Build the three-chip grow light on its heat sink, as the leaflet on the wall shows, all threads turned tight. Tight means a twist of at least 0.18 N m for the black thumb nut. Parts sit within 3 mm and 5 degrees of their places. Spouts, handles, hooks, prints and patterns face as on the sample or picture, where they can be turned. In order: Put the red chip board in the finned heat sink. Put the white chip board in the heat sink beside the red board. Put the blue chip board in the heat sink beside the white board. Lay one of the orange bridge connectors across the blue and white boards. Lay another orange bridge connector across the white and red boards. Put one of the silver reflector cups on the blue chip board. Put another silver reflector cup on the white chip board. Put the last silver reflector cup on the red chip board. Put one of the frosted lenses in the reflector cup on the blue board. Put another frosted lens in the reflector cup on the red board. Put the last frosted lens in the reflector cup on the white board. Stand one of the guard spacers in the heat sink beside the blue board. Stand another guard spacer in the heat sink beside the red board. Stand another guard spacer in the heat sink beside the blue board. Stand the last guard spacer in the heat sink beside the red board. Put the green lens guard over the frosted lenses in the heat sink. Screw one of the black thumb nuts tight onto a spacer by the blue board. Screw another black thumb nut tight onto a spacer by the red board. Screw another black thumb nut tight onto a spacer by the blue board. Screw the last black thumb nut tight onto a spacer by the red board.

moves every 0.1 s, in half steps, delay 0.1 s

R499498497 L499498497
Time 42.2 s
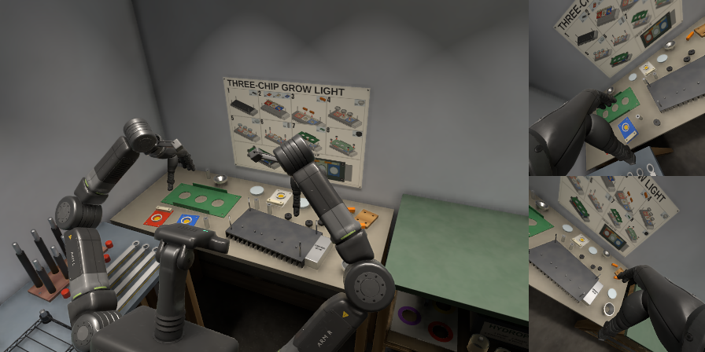C533 R519646446500600500538500592096t515488623i521606624m504606625r487607622l472604602e545648373 L426650488500600500462500408096t515512623i521394624m504394625r487393622l472396602e359653450

R499492496 L499490496
R496478492503500499500e497488503 L498476493503500499500e512496509
R495460490e496472501 L497460490e516486510
R496444488e493456495 L496446488e515472505
R497440490e489448494 L495440490e517462500
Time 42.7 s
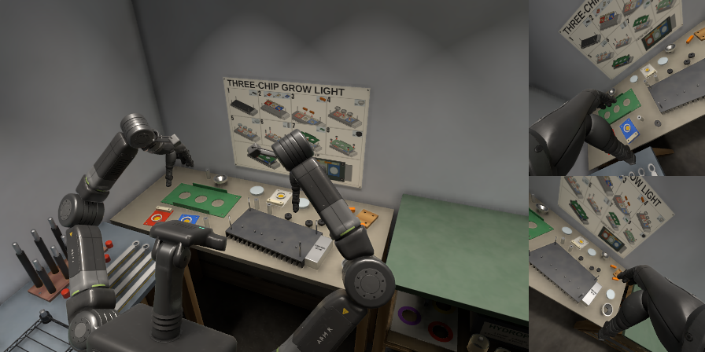C533 R518640444501600501538499592096t515488623i521606624m504606625r487607622l472604602e545645373 L426645487501600501462501408096t515512623i521394624m504394625r487393622l472396602e360651451

R499436496500500500500e485444495 L499436496e522458497
R500442500e485446495 L500442500500500500500e519456494
R499448502e488450493 L502450501e514458492
R500456500e491452490 L500454500e508460490
R501454498e491452488 L500454500e508458490
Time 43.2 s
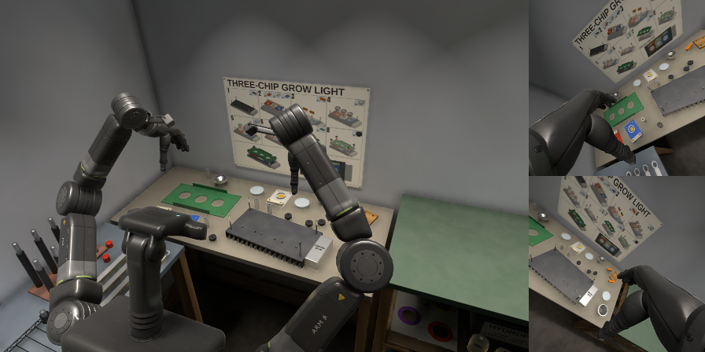C533 R518626444501600501538499592096t515488623i521606624m504606625r487607622l472604602e541631371 L425630486501600501462501408096t515512623i521394624m504394625r487393622l472396602e364640449

R501452498e489450490 L500452500e510458489
R500454500e488452491 L501454498e510460489
R501458503e490456492 L500458500e510462491
R501462503e492456493 L501460503e510464491
R501458503e489452494 L501458503e514462490
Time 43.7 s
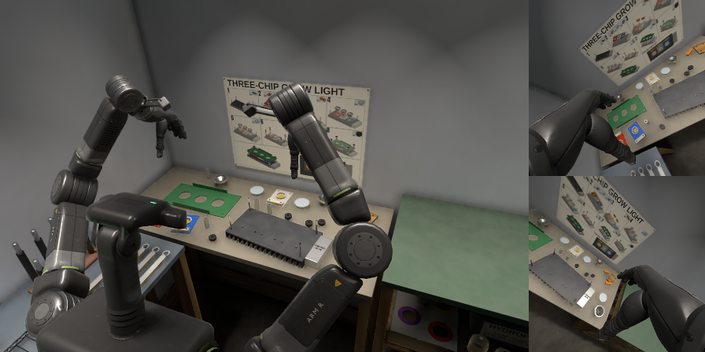C533 R518615444501600501538499592096t515488623i521606624m504606625r487607622l472604602e539618368 L425619487501600501462501408096t515512623i521394624m504394625r487393622l472396602e366630446

R502458501e489454494 L502460501499500502500e516464491
R501464503500500500500e491458497 L501466503e515470493
R501476503499500502500e495466496 L503476503e514478497
R503490503497500501500 L501488504e514498503
Re499496504 L501500503498500499500e513506505
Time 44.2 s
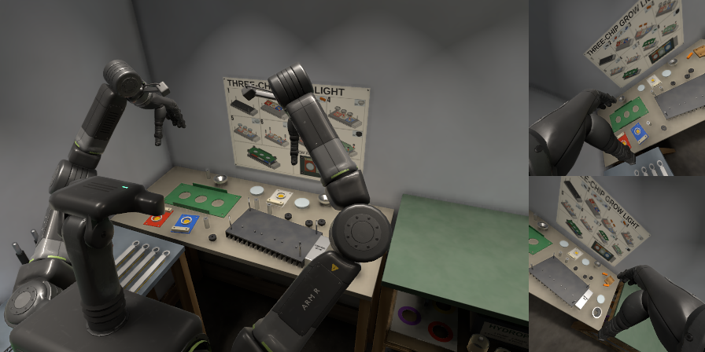C533 R519607445500600500538500592096t515488623i521606624m504606625r487607622l472604602e536608366 L426611488500600501461500408096t515512623i521394624m504394625r487393622l472396602e369622444

R500500500
hold
hold
hold
hold
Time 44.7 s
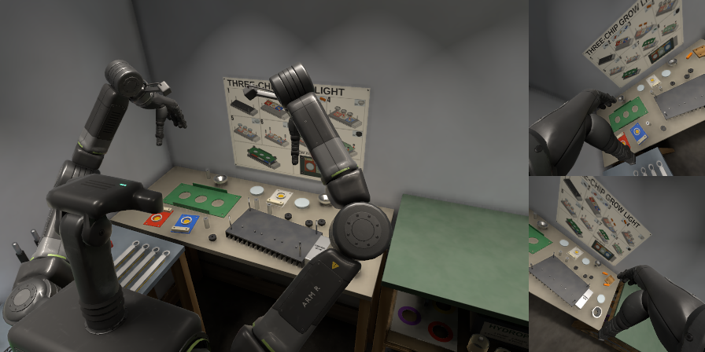C533 R519608446500600500538500592096t515488623i521606624m504606625r487607622l472604602e536607367 L426612488500600500461500408096t515512623i521394624m504394625r487393622l472396602e371623445

Lr500503501
Li501500500m501500500r500525500l501510505
Li502500500m502500500r501555484l504540505
Li502500500r502559458l507562483
R499496497 Lr502538446l506552457
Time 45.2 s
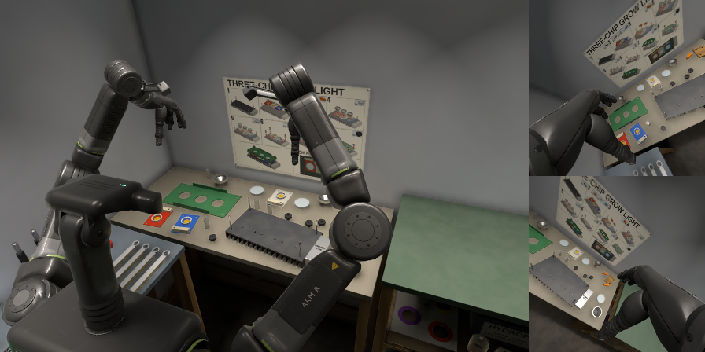C533 R519608446500600500538500592096t515488623i521606624m504606625r487607622l472604602e536607366 L426612488500600500461500408096t515512623i522395624m505394625r488436615l474423610e370623445

Lr501513462l503524456
Ll500502473
Lr500499497l500500493
L498500499t500497501i501506501m500503500r501499499l501499496
L492510505t500491501i501512501m500509500l501500498e485502499
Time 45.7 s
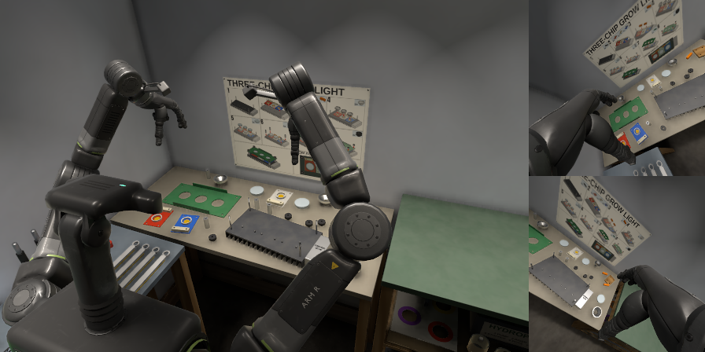C533 R519608446500600500538500592096t515488623i521606624m504606625r487607622l472604602e536607367 L426612488500600500461500408096t515512623i523395624m506394625r490460567l478462562e370623445

L484528513t500489501i500514501m500512500r500500499e468512501
L473554528502498501500t500489500i500512500m500512500e446520502
L462574539t500488500i500511500m500512500e442538502
L455592547500496500500t500488500i500511500m500512500e445558505
L456592550t500486500i500511500m500512500e454562504
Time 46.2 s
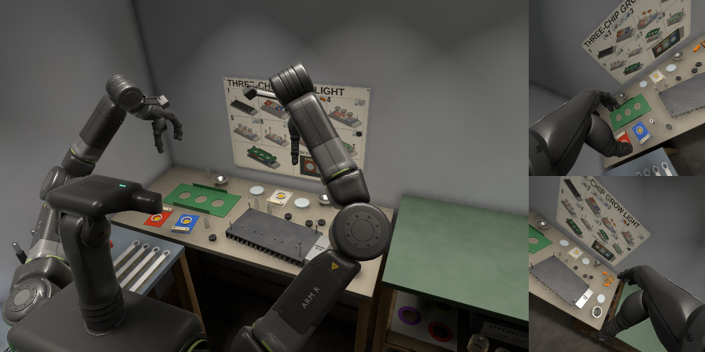C533 R519607445500600500538500592096t515488623i521606624m504606625r487607622l472604602e536607367 L420624495499600500462500407067t515496624i524415626m506411625r490460566l479461560e361627445

L456596550t500488500i500512500m500512500e455560501
L456590550500498500500t500489500i500512500m500512500
L455592547t500490500i500506500m500511500
L455592547500496500500t500492500i500504500m500505500
L456594550t500497500m500503500
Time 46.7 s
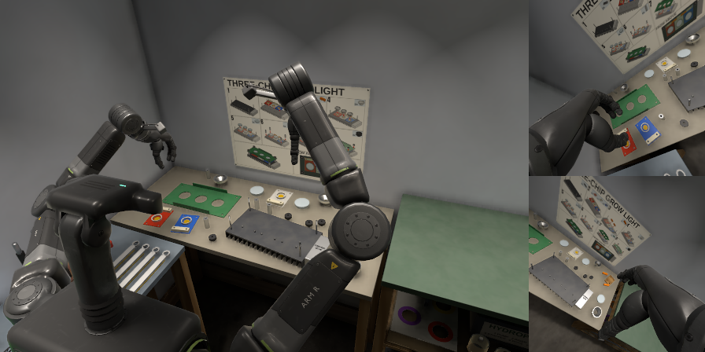C533 R519607446500600500538500592096t515488623i521606624m504606625r487607622l472604602e536607367 L409648508500600500464499407033t515478624i524430626m506430625r490460566l479461560e350641445

L456592550t500501500i500502500
L456594550503498499500t500495499i500504499m500505499r500500499l500500499
L457592548t500498500i500500499m501501500r501500500l500499500
L457592548502496501500i500499500r500500501l500500501
L457592548r500500501l500500501
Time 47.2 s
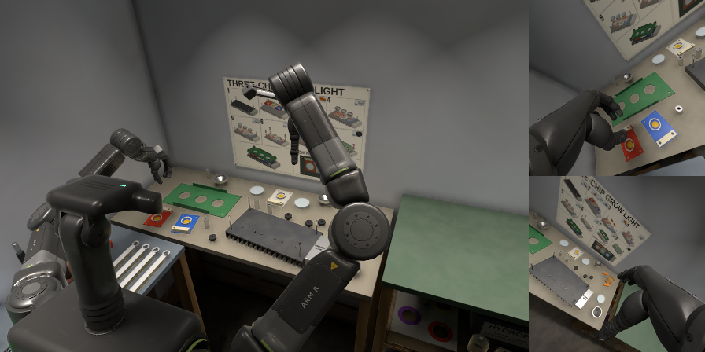C533 R519607446500600500538500592096t515488623i521606624m504606625r487607622l472604602e536607367 L398672521500600500466500406025t515474624i524433625m506433625r490460566l479461559e344653442

L457594548m500499500
L456594550502498501500
L457592548
L459590547502496501500
L463584544
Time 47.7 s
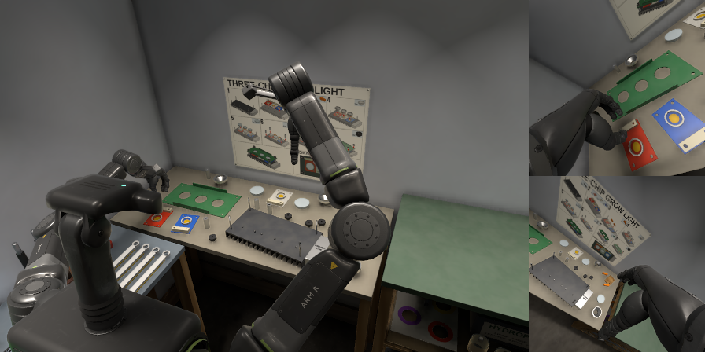C533 R519607446500600500538500592096t515488623i521606624m504606625r487607622l472604602e536607367 L387697534500600500468500405027t515474624i524432625m507432625r490460567l479461560e345662442

L470572536
L482550519
L493528506
L500510500
L501504496
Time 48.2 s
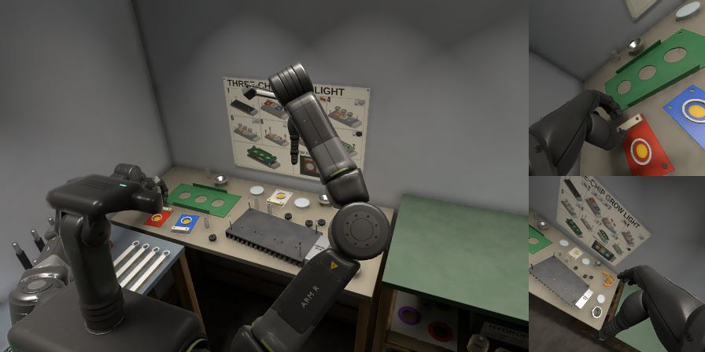C533 R519607446500600500538500592096t515488623i521606624m504606625r487607622l472604602e536607367 L382711541500600500469500405027t515474624i524432625m507432625r490460567l479461560e350667443

L501500496
L501500496
hold
hold
L501496498
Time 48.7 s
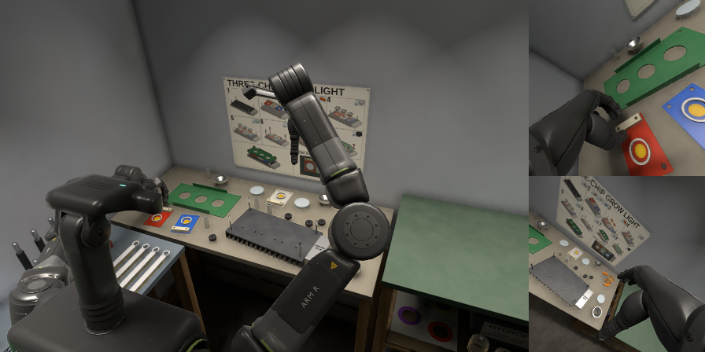C533 R519607446500600500538500592096t515488623i521606624m504606625r487607622l472604602e536607367 L382712540499600501469500405027t515474624i524432625m507432625r490460567l479461560e350668443

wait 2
L503500497
L505508498499500497500
L507518498
L506526500t500499500i500501500
L504528499t500495500i500505500m500505500
L501522498t500495500i500505500
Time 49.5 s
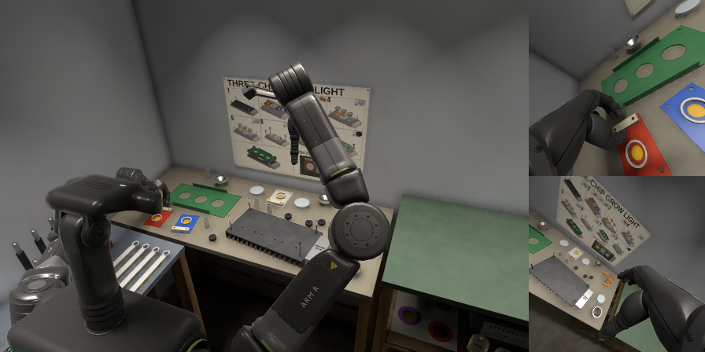C533 R519607446500600500538500592096t515488623i521606624m504606625r487607622l472604602e536607367 L383716541501600500469500405027t515474624i524432625m507432625r490460567l479461560e352669443

L499512496t500495500i500505500m500505500
L499504496t500496500i500505500m500505500
Lt500496500i500505500m500505500
L501496498t500496500i500501500m500505500
Lt500494498i499503499m500502499r500500499l500500499
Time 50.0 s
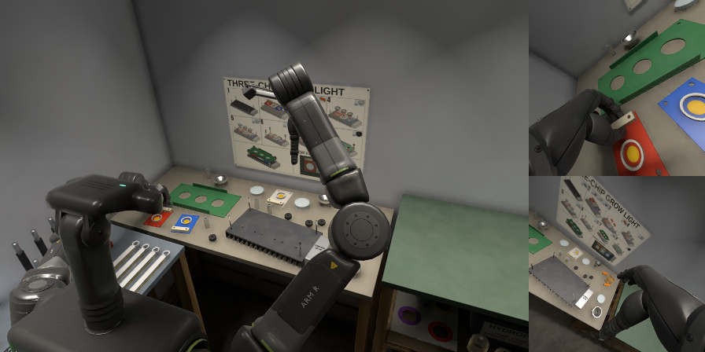C533 R519607446500600500538500592096t515488623i521606624m504606625r487607622l472604602e536607367 L383719541501600500469500405014t515468625i524439626m507439626r490460567l479461560e352670443

Lt501485495i499506498m499505497r500500497l501500497
Lt502478491i498511496m499509495
Lt502478491m499510495r500500497l501500497
Lt502478492i498512496m499511495r500500497l501500497
L501494496r500500497
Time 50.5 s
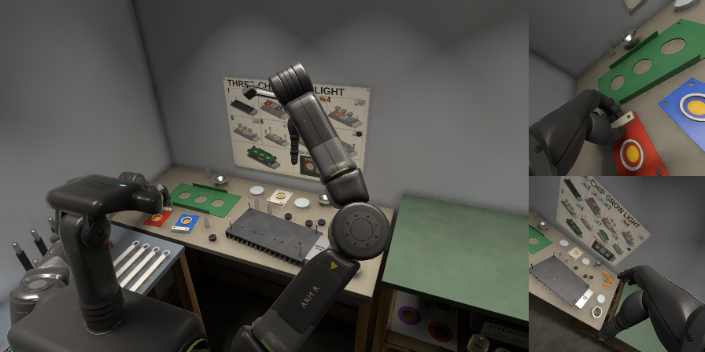C533 R519607446500600500538500592096t515488623i521606624m504606625r487607622l472604602e536607367 L383719541501600500469500405011t515466624i524440625m506440625r490460563l479461557e352670443

L502492494r500500497l500500498
Lr500500497l500500498
hold
Lr500499497l500499498
hold
hold
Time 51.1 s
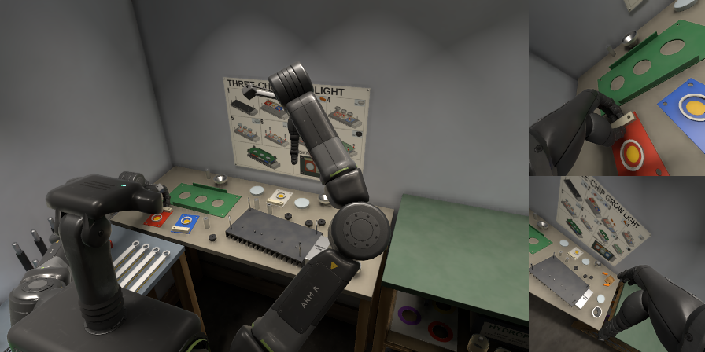C533 R519607446500600500538500592096t515488623i521606624m504606625r487607622l472604602e536607367 L383719540501600500469500405011t515466624i524440625m505440625r491460558l479460553e352670443

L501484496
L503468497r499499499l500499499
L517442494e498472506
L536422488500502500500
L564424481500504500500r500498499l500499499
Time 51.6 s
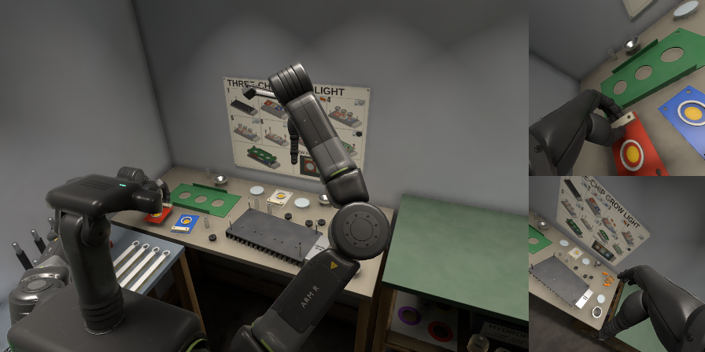C533 R519607446500600500538500592096t515488623i521606624m504606625r487607622l472604602e536607367 L385712540501600500469500405011t515466624i524440625m505440625r490459557l478459551e351668443

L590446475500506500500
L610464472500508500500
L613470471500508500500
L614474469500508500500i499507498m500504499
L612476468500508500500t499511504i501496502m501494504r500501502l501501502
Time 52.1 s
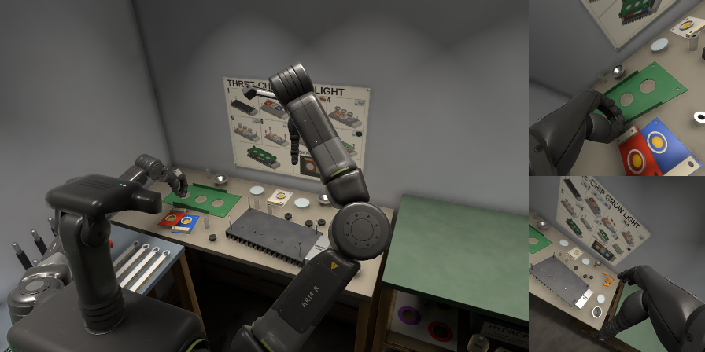C533 R519608446500600500538500592096t515488623i521606624m504606625r487607622l472604602e536607367 L409701534501600500464500407000t516454620i523446624m505448622r490457556l478458551e357664445

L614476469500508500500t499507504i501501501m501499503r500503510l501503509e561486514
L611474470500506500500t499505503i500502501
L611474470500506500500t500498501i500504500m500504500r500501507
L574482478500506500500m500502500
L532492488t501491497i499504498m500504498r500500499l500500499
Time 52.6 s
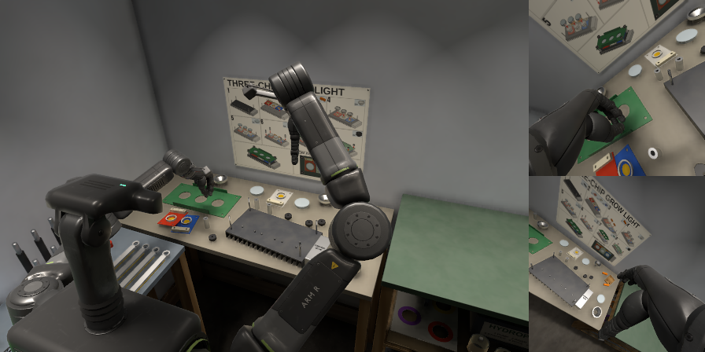C533 R519607446500600500538500592096t515488623i521606624m504606625r487607622l472604602e536607367 L436695527500600500458500409000t515459624i524448625m506447625r490460566l479461559e371662448

Lt502483493i498508497m499508496r500500497l500500497
Lt503478491i497510496m499510495r500500498l501500498
L489500500t502484493i498507497m500507497r500500499
L478506503500498500500t501499498i500498499m501496499r500500501l501500501
L452514508500496500500t500514501i502488500m500487501r500500502l500500502
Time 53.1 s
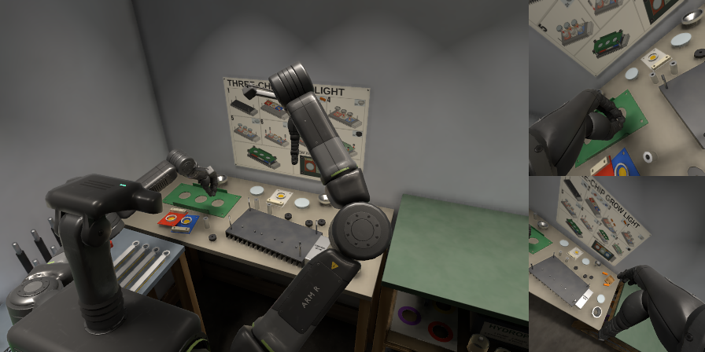C533 R519607446500600500538500592096t515488623i521606624m504606625r487607622l472604602e536607366 L437695527500600500457500410000t515455623i523448625m506449624r490460563l479461557e374661448

L426522516501494498500t499519502i501486501m500485502
L405530521501492496500t499516502i500488501m500488502r500500502
L397532524501490496500l500500501
L396534524501490498500i499499500m500499500
L398534522503492499500
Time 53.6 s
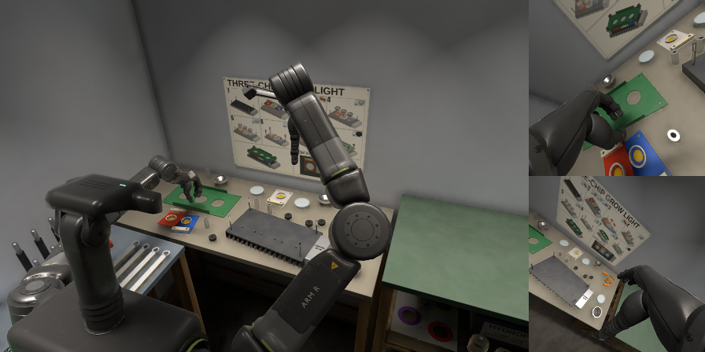C533 R519607446500600500538500592096t515488623i521606624m504606625r487607622l472604602e536607366 L417702532502600501463501407024t514472624i524433625m506433626r490460566l479461560e362665446

L405534521503492499500
L421532518503494499500e467506490
L449526511501496498500
L475518504
L496510499
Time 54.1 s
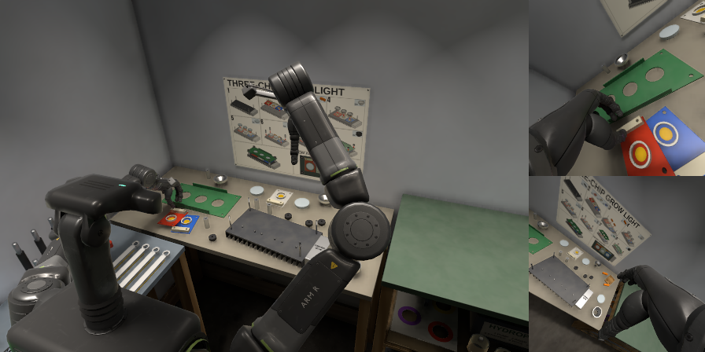C533 R519607446500600500538500592096t515488623i521606624m504606625r487607622l472604602e536607367 L398710537503600502468503405024t514473624i523434626m506434626r490460566l479461560e352668443

L501504496
L501502496
hold
L501500498
hold
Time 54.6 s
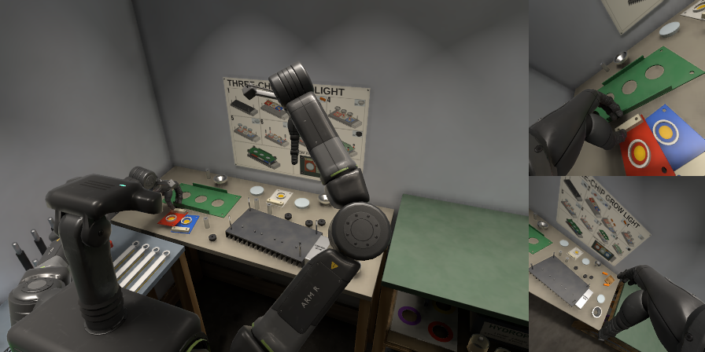C533 R519607446500600500538500592096t515488623i521606624m504606625r487607622l472604602e536607367 L398712537503600502468503405024t514473624i523434626m506434626r490460566l479461560e352669443

hold
hold
L505506493502498501500
L510516491
L507522492
L504520495500498500500
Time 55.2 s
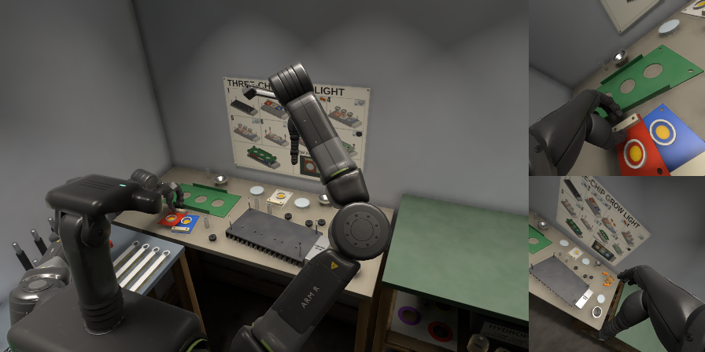C533 R519607446500600500538500592096t515488623i521606624m504606625r487607622l472604602e536607367 L399715536503600503469503405024t514473624i523434626m506434626r490460566l479461560e352670443

L501514498
L501510498497500501500
L499506496490500503500
L500504494483500506500t501499500i500501500m500501500
L500504494478500509500t501494499i500503499m500503499r500500499l500500499
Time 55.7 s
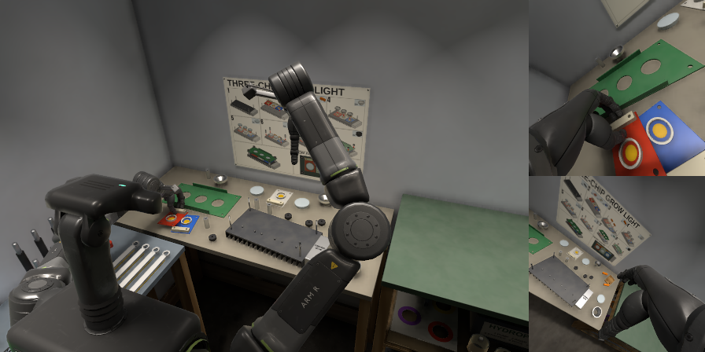C533 R519607445500600500538500592096t515488623i521606624m504606625r487607622l472604602e536607367 L399718536502600499470499405023t514473624i523434626m506434625r490460566l479461560e354671443

L499504496478502509500t501489497i500506498m500505498r500500497l500500498
L499500496485500505500t501485496i499508498m500507497l501500497
Lt501490497i499505499r500500497
L499496496500500500500t501492498m500504499r500500497l501499497
Lt501490498i500505499m499505499r500500497
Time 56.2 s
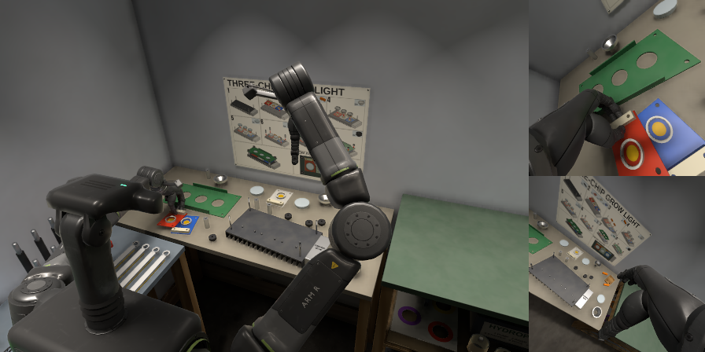C533 R519608446500600500538500592096t515488623i521606624m504606625r487607622l472604602e536607367 L399719535497599486470486406013t515466623i523438625m507438624r490460563l479461557e362668446

Lt502484494i499509497m499508497r500500497l500500498
Lt502483494r500500497l500500498
Lt502481493i499511497m500510496l500500498
L501496498r500499497l500499498
Ll500499498
hold
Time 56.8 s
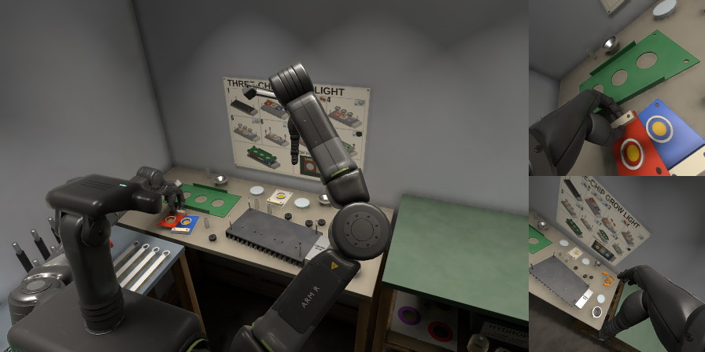C533 R519607446500600500538500592096t515488623i521606624m504606625r487607622l472604602e536607367 L399719535498599486470486406011t515465623i524439625m507439624r490460558l479460553e362668446

Li498509497r499499499l500499499
hold
hold
Lm499509497r500498499
hold
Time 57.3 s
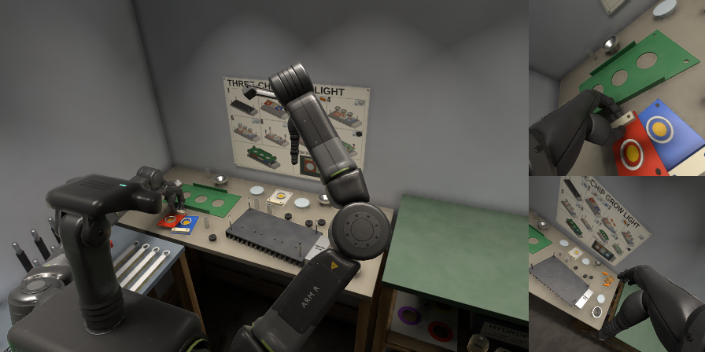C533 R519607446500600500538500592096t515488623i521606624m504606625r487607622l472604602e536607367 L399719535498599486469486406011t515465623i524439625m507439624r490458556l478459551e362668446

L499498497
hold
hold
hold
L501482496
L506462496
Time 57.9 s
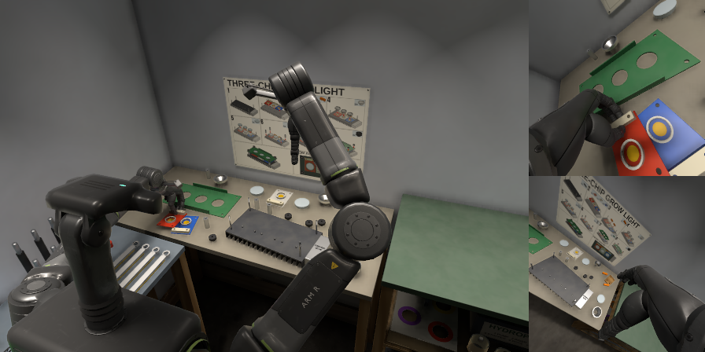C533 R519607446500600500538500592096t515488623i521606624m504606625r487607622l472604602e536607367 L399719535498599486470486406011t515466623i524439625m506439625r490457556l478459551e362668446

L527434491502502501500
L555420484503504499500
L587428478504508499500
L606452473504510499500
L615468470504510499500e549488507
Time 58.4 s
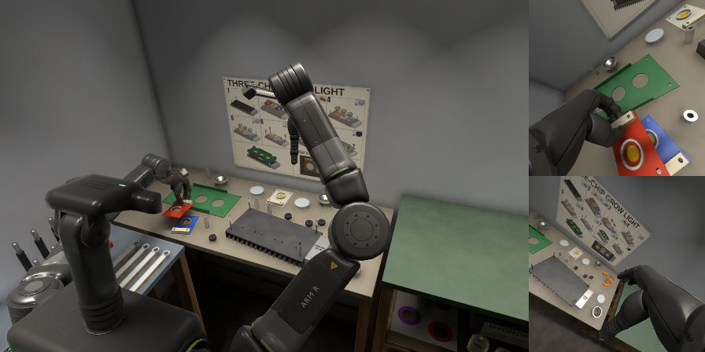C533 R519607446500600500538500592096t515488623i521606624m504606625r487607622l472604602e536607367 L411704532497599489466488407011t515466623i524439625m506439625r490457556l478459551e364664447

L617470470505510498500
L615468472505510498500
L615470470505510498500
L615470470507510498500
L615470470507510498500
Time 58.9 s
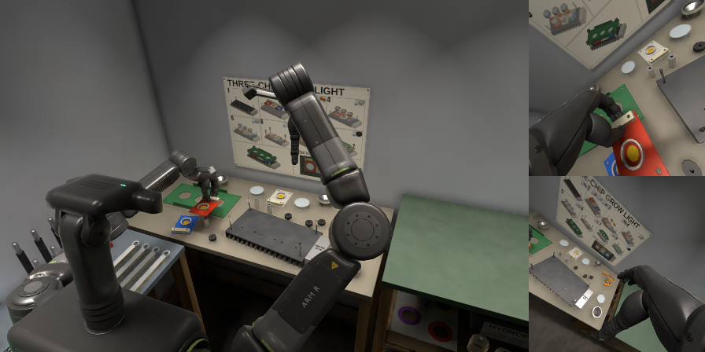C533 R519607446500600500538500592096t515488623i521606624m504606625r487607622l472604602e536607367 L440698525498600493458493409011t515466623i524439625m506439625r490457556l478459551e377661449

L615470470507510498500
L615470472505510498500
L615468472505510498500
L611474470505510498500
L604498472507508498500
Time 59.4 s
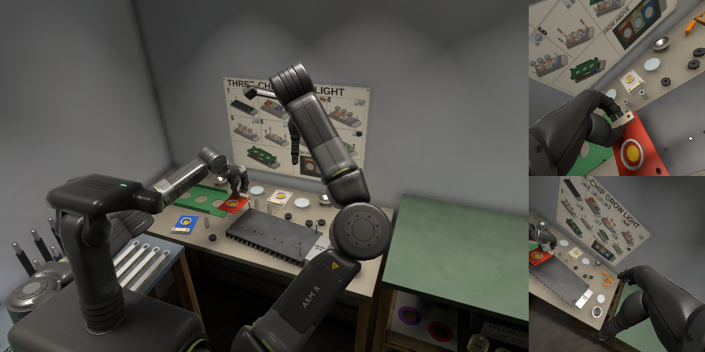C533 R519607446500600500538500592096t515488623i521606624m504606625r487607622l472604602e536607366 L469691519499600498450498413011t515465623i524439625m506439625r490457556l478459551e398656446

L590530475505508498500
L555566484
L520584492
L496572499502500501500e507528494
L494542498e503512497
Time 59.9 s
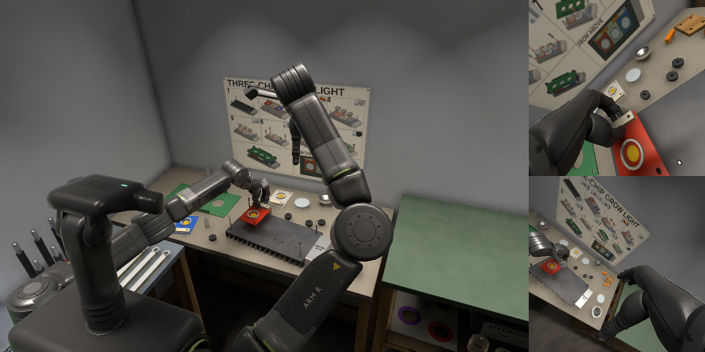C533 R519608445500600500538500592096t515488623i521606624m504606625r487607622l472604602e536607366 L484704515499600500446500416011t515466623i524439625m506439625r490457556l478459551e415657440

L497514497e503500499
L498506495e504500499
L497502497e504498499
L496500499e505496498
hold
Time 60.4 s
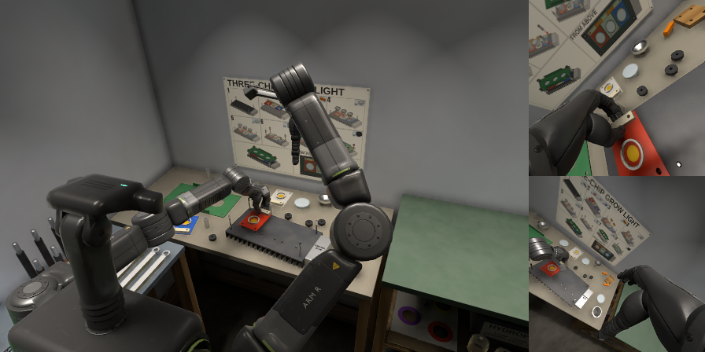C533 R519607445500600500538500592096t515488623i521606624m504606625r487607622l472604602e536607366 L484708515499600501446501416011t515466623i524439625m506439625r490457556l478459551e414659440

hold
hold
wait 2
L493498495
hold
hold
